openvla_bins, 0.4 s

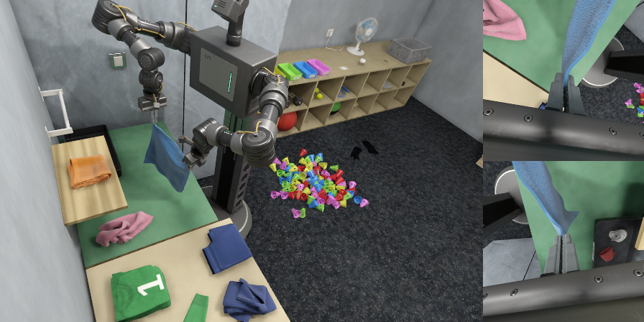R -393 -183 1369, -15 71 69, -79 33 -51, 1. L -227 27 1347, -40 50 77, 61 -48 63, 4. Base. Camera 2058, 15 -71 -69

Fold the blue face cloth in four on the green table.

128 135 148 131 113 114 0 138 118 116 102 152 113 14 128 128 128
